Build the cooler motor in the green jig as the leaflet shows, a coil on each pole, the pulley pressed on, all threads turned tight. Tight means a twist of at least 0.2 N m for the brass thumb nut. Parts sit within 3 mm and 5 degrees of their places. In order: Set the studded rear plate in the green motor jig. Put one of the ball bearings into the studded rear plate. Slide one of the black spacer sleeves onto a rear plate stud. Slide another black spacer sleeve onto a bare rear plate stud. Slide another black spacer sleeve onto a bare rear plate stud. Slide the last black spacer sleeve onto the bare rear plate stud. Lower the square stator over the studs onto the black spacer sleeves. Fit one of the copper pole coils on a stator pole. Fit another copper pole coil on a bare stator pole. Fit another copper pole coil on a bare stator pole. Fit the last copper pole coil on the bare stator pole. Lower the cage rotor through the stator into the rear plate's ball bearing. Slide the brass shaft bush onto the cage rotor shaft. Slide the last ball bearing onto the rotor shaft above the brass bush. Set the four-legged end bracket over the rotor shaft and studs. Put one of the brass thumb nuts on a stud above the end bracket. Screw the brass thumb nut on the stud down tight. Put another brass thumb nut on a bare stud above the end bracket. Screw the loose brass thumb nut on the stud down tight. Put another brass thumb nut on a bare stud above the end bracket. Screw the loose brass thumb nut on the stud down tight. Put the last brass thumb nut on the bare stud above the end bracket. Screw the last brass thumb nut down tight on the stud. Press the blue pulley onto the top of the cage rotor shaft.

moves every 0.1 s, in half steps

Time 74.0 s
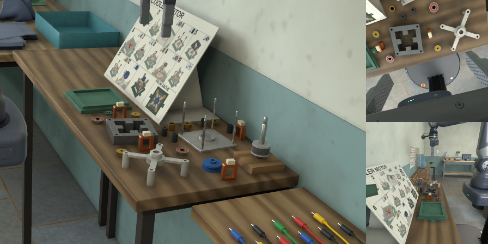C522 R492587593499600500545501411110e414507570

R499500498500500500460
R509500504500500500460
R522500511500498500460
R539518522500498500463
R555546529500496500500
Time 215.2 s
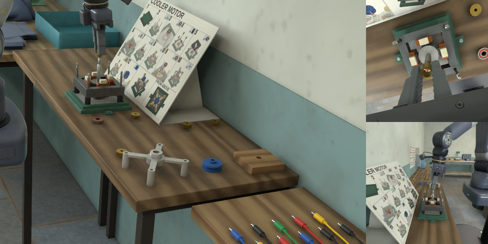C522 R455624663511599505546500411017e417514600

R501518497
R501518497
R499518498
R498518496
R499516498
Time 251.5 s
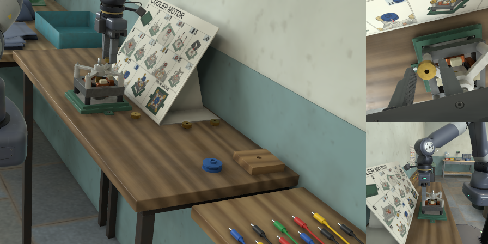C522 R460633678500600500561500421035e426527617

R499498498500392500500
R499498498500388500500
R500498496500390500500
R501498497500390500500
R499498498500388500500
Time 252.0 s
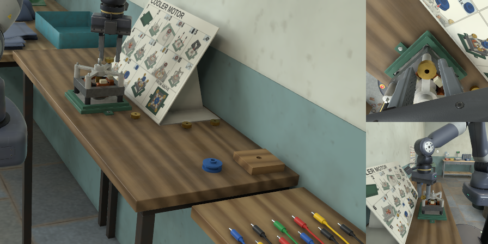C522 R460633678499600500599501513035e427527617

R499498498500390500500
R499498498500390500500
R501498497500390500500
R501498497502390499500
R501498497502388499500
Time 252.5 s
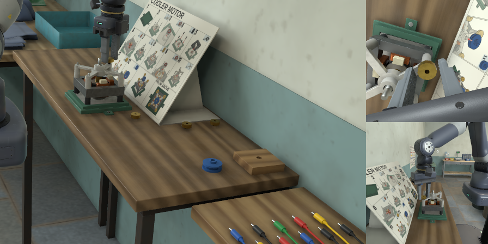C522 R460633678499600500550501587035e427527617

R498498496500388500500
R498498496499388498500
R499498498500390500500
R499498498500388500500
R501500497500398500500
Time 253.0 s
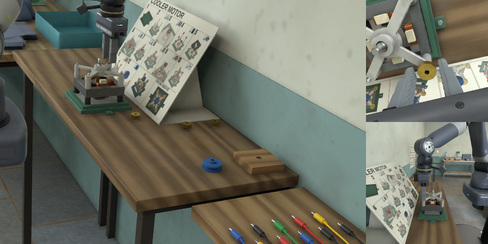C522 R459633678499600499442500581035e426527617

R501498497502434499500
hold
hold
hold
R499500498500500500465
hold
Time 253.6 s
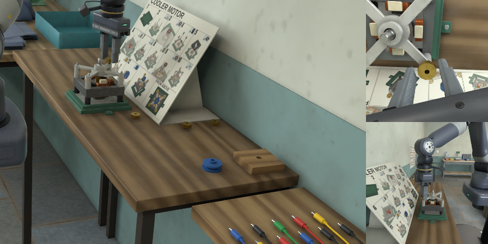C522 R460633678500600500427500568033e426527617

hold
hold
hold
hold
R498498496500526500500
R498500496500570500500
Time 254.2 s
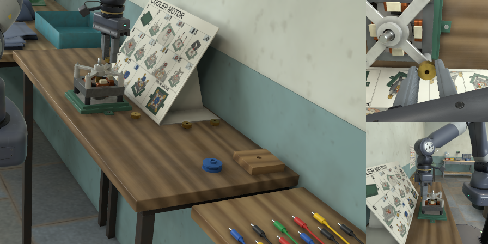C522 R460633678500600500432500574026e426527617

R498500496500600500500
R498500496501608502500
R498500496501608502500
R498500496500610500500
R498500496500612500500
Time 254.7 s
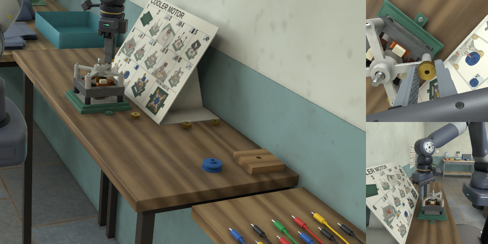C522 R460633678500600500524500597026e426527617

R498500496501612502500
R498500496501610502500
R498500496500612500500
R498500496500614500500
R498500496500612500500
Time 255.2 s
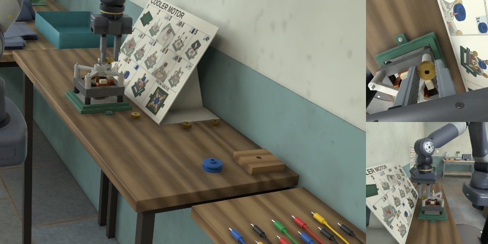C522 R460633679500600499596500528026e426527617

R498500496500610500500
R498500496500612500500
R498500496500612500500
R498500496500612500500
R498500496502612499500
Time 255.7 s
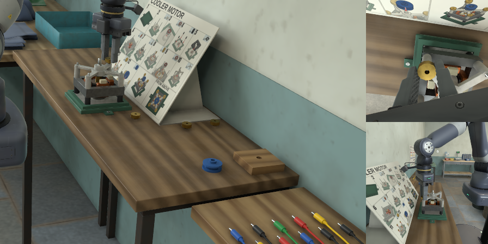C522 R460633679499600499573500431026e427527617

R498500496502612499500
R498500496500612500500
R498500496501610502500
R498500496501610502500
R498500496500612500500
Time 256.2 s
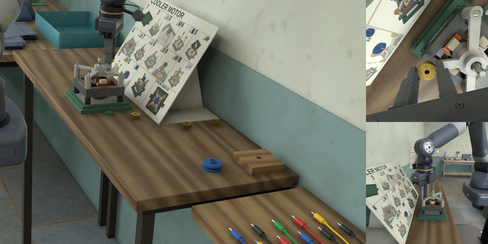C522 R460633678500600500478500403026e427527617

R498500496500612500500
R496500497500610500500
R498500496500610500500
R498500496501612502500
R499500498501612502500
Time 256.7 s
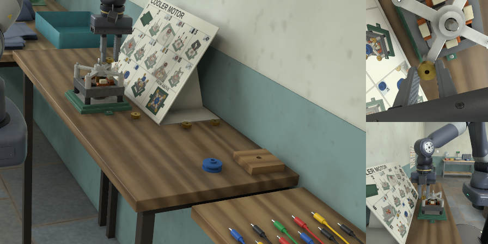C522 R460633678499600499404499471026e427527617

R499500498500610500500
R499500498500586500500
R499500498500542500500
hold
hold
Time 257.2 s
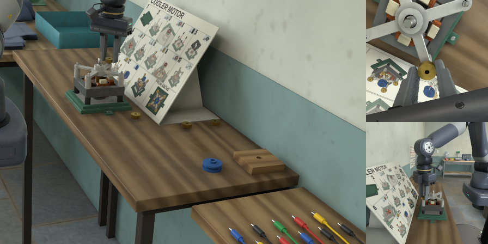C522 R460633678499600499405499530026e427527617

R499500498500500500510
R499500498500500500509
hold
hold
R499498498502492499500
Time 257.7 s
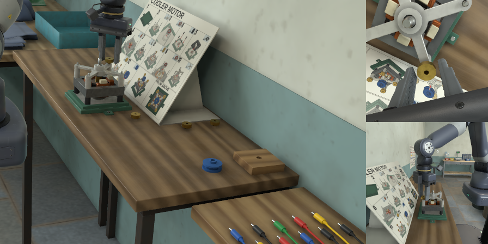C522 R459634678499600499405499530035e427527617

R499498498502452499500
R500498496500412500500
R500498496500392500500
R501498497500390500500
R499498498500390500500
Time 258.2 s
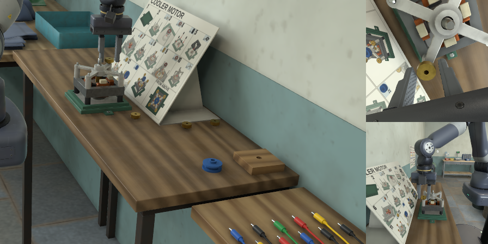C522 R459634678500600500410499457035e426527617

R499498498500388500500
R499498498500388500500
R501498497500390500500
R500498496500392500500
R500498496500390500500
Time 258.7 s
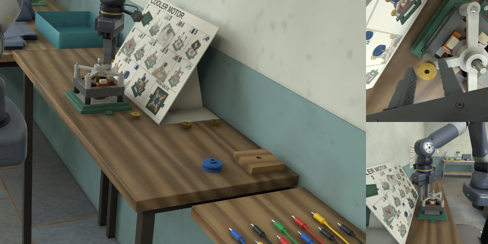C522 R459634678499600500493500400035e426527617

R499498498500390500500
R499498498500388500500
R499500498500388500500
R501498497500390500500
R501498497500390500500
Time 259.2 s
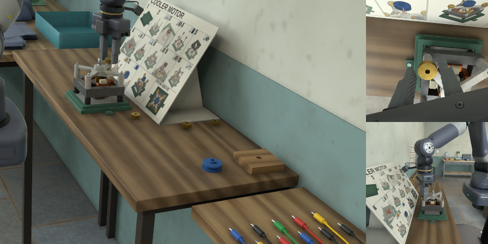C522 R459634678499600500582500443035e427527617

R501498497500390500500
R499498498500390500500
R499498498500390500500
R498498496500388500500
R500500496500388500500
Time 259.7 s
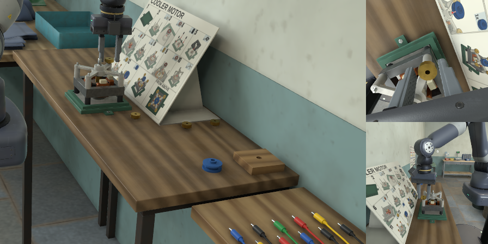C522 R459634679499600500595501532035e427527617

R501498497500390500500
R499498498500392500500
R499498498502388499500
R501498497502390499500
R501498497500390500500
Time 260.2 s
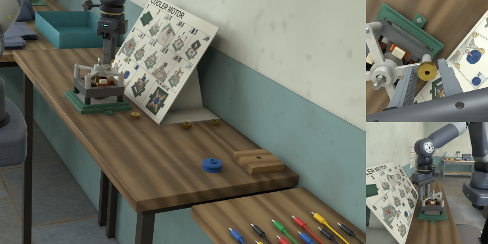C522 R459634678499600500509500600035e426527617

R499498498500390500500
R499498498500390500500
R500498496500398500500
R501500497500434500500
R499498498500476500500
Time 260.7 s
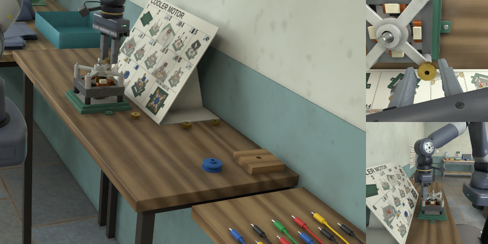C522 R459634678499600499428500570035e427527617

R499498498
hold
R501498497502500499465
hold
hold
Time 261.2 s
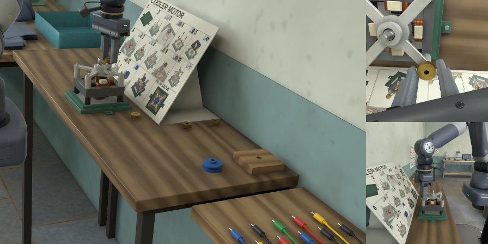C522 R460633678500600500427500568026e426527617

hold
R499500498500508500500
R499500498500548500500
R499500498501588502500
R499500498501608502500
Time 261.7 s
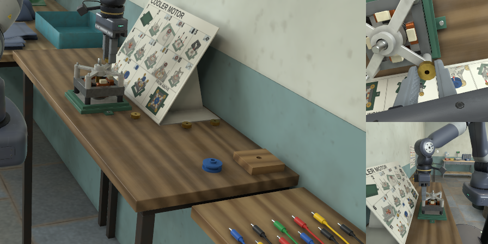C522 R460634678499600500454500589025e427527617

R499500498500610500500
R499500498500610500500
R498500496500612500500
R500500496500612500500
R500500496500612500500
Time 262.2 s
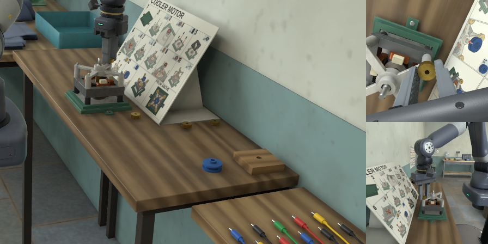C522 R460634678500600500553501585025e427527617

R500500496500610500500
R498500496500612500500
R498500496500612500500
R498500496500612500500
R498500496500612500500
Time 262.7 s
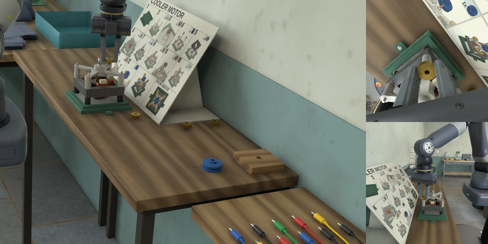C522 R460634679499600499600501497025e427527617

R498500496500612500500
R498500496500610500500
R498500496500612500500
R498500496500610500500
R498500496500612500500
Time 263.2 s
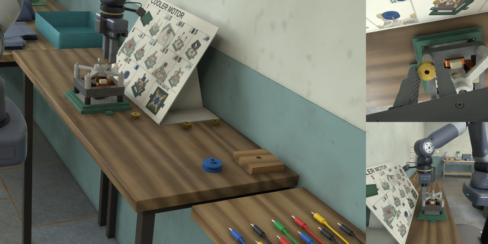C522 R460634678500600499548500412025e427527617

R498500496502612499500
R498500496502610499500
R498500496501610502500
R498500496501610502500
R498500496500610500500
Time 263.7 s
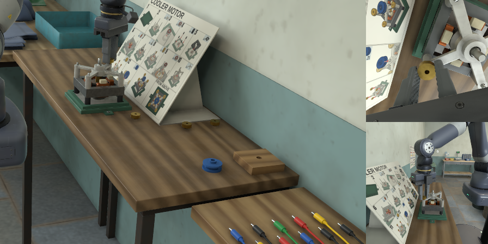C522 R460634678499600500448500415025e427527617

R498500496500610500500
R498500496500610500500
R498500496500610500500
R498500496500610500500
R498498496500604500500
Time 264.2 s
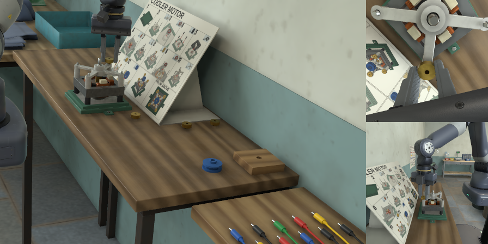C522 R460634678499600500400499502024e427527617

R498498496500564500500
hold
hold
hold
R499498498500500500511
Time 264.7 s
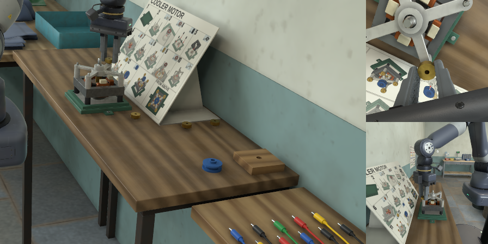C522 R460634678500600500405500530024e427527617

hold
hold
hold
R501498497500474500500
R500498496500430500500
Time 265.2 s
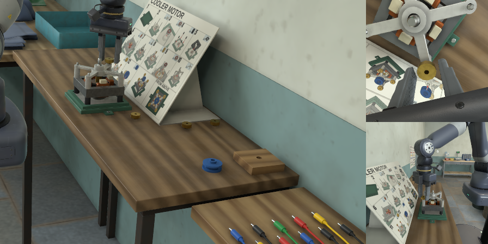C522 R459634678499600499401500515035e427527617

R500498496500400500500
R499498498500392500500
R499500498500390500500
R499500498501388502500
R501498497501388502500
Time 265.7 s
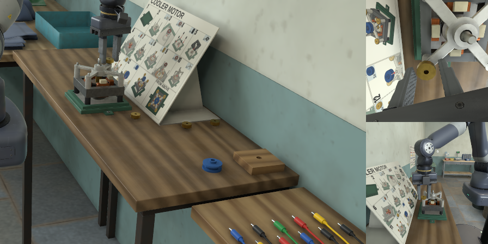C522 R459634678499600500436499424035e427527617

R501498497500390500500
R499498498500390500500
R499498498500390500500
R501498497500388500500
R501498497500390500500
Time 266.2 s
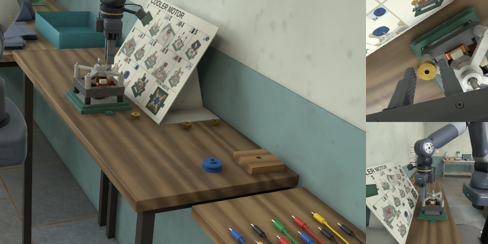C522 R459634678499600499533500406035e427527617

R499498498500390500500
R498498496500388500500
R500498496500390500500
R501498497500390500500
R501498497500390500500
